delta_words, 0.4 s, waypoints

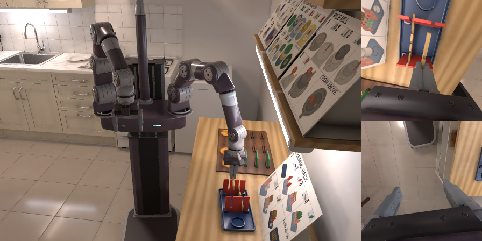R -221 609 1103, 0 100 0, 100 0 4, 94. L 241 855 1099, 0 100 1, -100 0 6, 5. Base. Camera 998, 0 46 89, 100 0 0

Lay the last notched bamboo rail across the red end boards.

R away 1 tipaway 0 L left 11 down 12 near 35 tipnear 1 close 5 B500500500
